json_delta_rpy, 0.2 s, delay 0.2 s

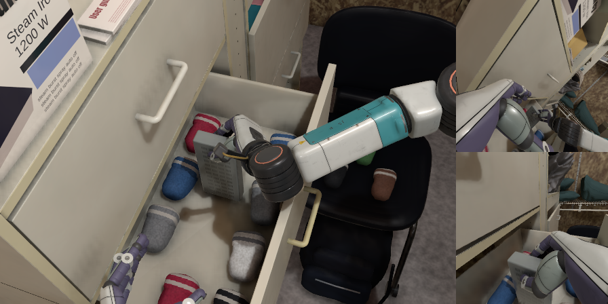R 643 -121 181, 60 34 -73, 57 -82 8, 25, tips 16 24 122, 21 65 123, 4 63 123, -13 60 120, -27 62 108. L 440 122 337, 9 -98 -17, -100 -8 -5, 93, tips 15 10 122, 21 -103 119, 4 -105 123, -13 -106 119, -28 -101 98. Camera 170 184 970, 46 -32 -83, -66 -75 -8

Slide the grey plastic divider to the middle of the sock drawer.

{"right": {"position": {"x": 1.1, "y": 1.1, "z": 3.6}, "grip": 0.11}, "left": {"position": {"x": 0.8, "y": 0.9, "z": -0.6}}}
